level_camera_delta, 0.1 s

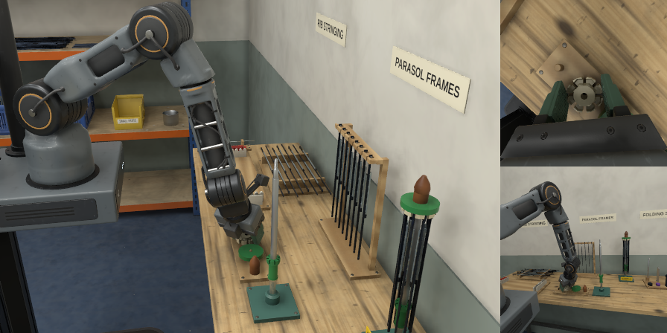R -5 620 997, 23 87 45, 89 0 -46, 49. Camera 654, 0 41 91, 100 0 0

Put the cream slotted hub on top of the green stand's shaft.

R500472499500502500490
